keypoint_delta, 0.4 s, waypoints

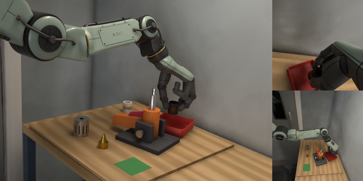R 146 355 1066, 0 100 0, 99 0 15, 23, tips 19 33 149, 31 75 149, 8 76 150, -13 52 67. Camera 450, 2 29 96, 100 -8 0

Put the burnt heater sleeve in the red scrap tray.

R500541500513499502486499498t502516496i499492498m500493497r500500501
